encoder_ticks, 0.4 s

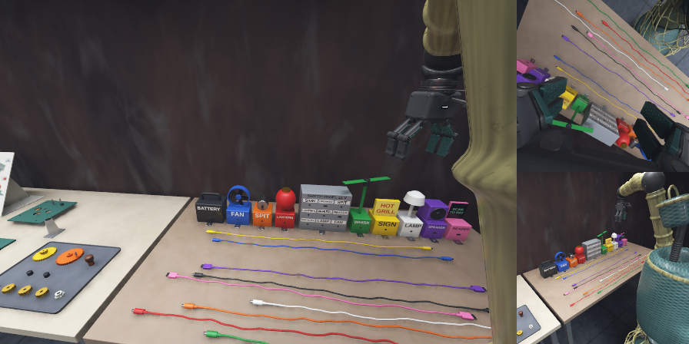R joints 164 -12 -49 103 20 -76 -52, 532 -507 400, 0 0 -100, 0 100 0, 112. Torso joints 496. Base. Head -12 23. Camera 141 -21 561, 90 -20 -39, -22 -98 0
3918,1909,1487,3222,2281,1178,1452,112,496,0,0,2048,1907,2308

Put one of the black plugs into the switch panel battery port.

3918,1907,1488,3223,2281,1179,1453,112,496,-1,0,1927,1907,2308
